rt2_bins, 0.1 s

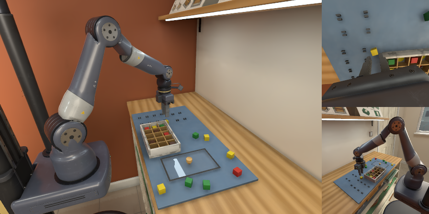R 486 214 77, 0 0 -100, 19 -98 0, 24. Base. Camera 250 -600 509, 23 88 -42, 96 -27 -5

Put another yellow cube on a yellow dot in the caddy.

0 128 129 128 128 128 129 199 128 128 128
